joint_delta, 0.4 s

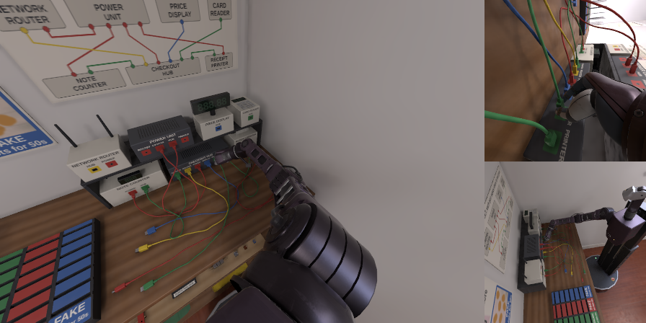R joints 22 47 -3 55 98 -54 -128, 550 -449 46, 67 -21 -71, 35 93 6, 4, tips 13 28 104, 14 52 106, 6 38 52, -8 36 47, -18 35 43. Torso joints 699. Base. Head -52 45. Camera 101 -68 623, 44 -56 -71, -79 -61 0

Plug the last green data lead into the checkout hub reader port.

R535500479467485479473496t501510497i501490497m500500500r500500500l500500500 B500500500 E501500
